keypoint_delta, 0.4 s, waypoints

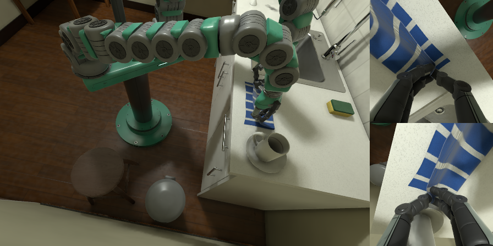R 363 538 338, 21 97 -8, 92 -17 35, 0, tips 0 -3 146, 12 5 148, -12 4 147. L 402 541 543, 1 100 0, -57 0 82, 0, tips 0 7 146, 12 -3 148, -12 -2 147. Camera 1495, 10 87 48, 99 -11 0

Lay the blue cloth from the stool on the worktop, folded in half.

R492518497480502508481505507t500515492i500487493m500487494 L487517502498501500498501500t500485493i500513493m500511495
